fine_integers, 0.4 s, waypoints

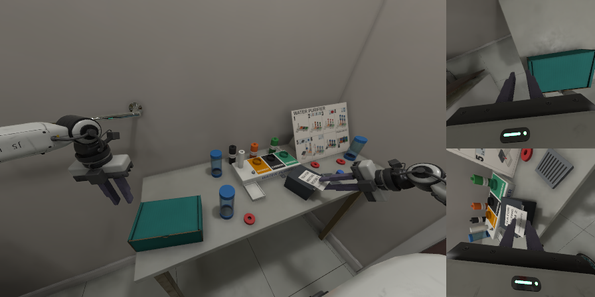R 352 -592 91, 69 19 -70, -68 -19 -71, 26. L 563 136 141, 0 0 -100, -28 -96 0, 30. Base. Camera 149 -37 561, 74 -34 -58, -42 -91 0
35183,-59242,9078,-19406,14827,-6218,2551,56279,13609,14072,-31061,4452,2,2955,0,0,0

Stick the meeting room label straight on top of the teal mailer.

35689,-59062,9312,-19338,14772,-6284,0,56382,13629,14025,-31065,4453,18,2955,25,5,15
